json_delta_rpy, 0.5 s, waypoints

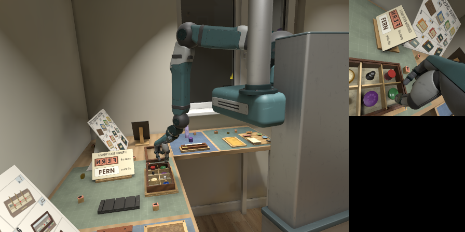R 465 295 73, 1 -1 -100, 81 58 0, 14, tips 16 26 124, 16 67 125, 6 44 74. Base. Camera -488 528 503, 93 -30 -21, -32 -95 -5

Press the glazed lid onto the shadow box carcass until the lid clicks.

{"arm": {"position": {"x": 0.2, "y": 0.1, "z": 9.4}, "rotation": {"roll": 0.3, "pitch": -0.1, "yaw": -0.5}, "grip": 0.22, "thumb": {"thumb_x": -1.0, "thumb_y": -9.0, "thumb_z": 1.0}, "index": {"index_x": -1.0, "index_y": 12.0, "index_z": 0.0}, "middle": {"middle_x": -0.5, "middle_y": 1.7, "middle_z": 5.5}}, "base": {"forward": 0.1, "left": 0.0, "turn_left": 0.0}}
